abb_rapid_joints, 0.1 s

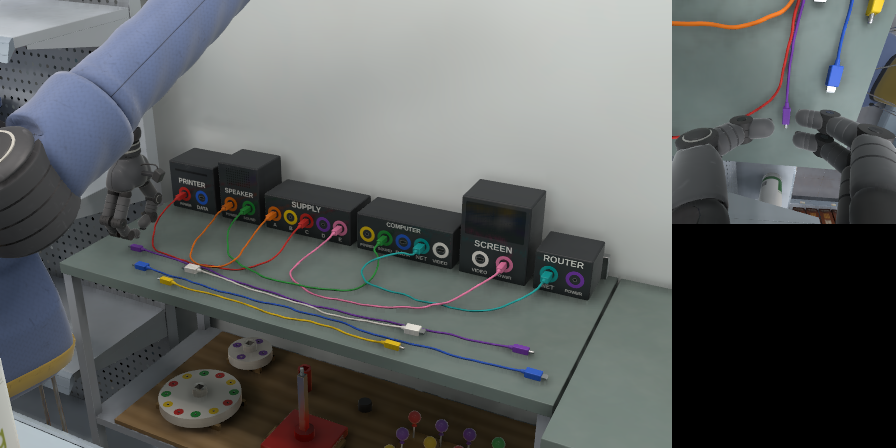R joints 115 -7 -118 109 -53 14 10, 562 225 45, 0 0 -100, -97 -24 0, 23, tips 0 -23 159, 15 22 160, -15 22 160. Torso joints 675. Base. Camera -395 -1181 824, 68 60 -42, 65 -76 -2
MoveAbsJ [115.3,-6.7,-118.3,108.6,-53.2,14.0,9.6], vmax, fine, tool0;
g_MoveTo 22.8;
Set_thumb [0.0,-23.1,158.7];
Set_index [15.2,22.3,159.8];
Set_middle [-15.2,22.0,160.0];
Set_torso [674.7];
Set_base [0.0,0.0,0.0];

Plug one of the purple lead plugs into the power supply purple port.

MoveAbsJ [114.8,-7.1,-118.4,108.8,-52.8,13.3,9.1], vmax, fine, tool0;
g_MoveTo 22.9;
Set_index [15.2,22.5,159.8];
Set_middle [-15.2,22.6,160.1];
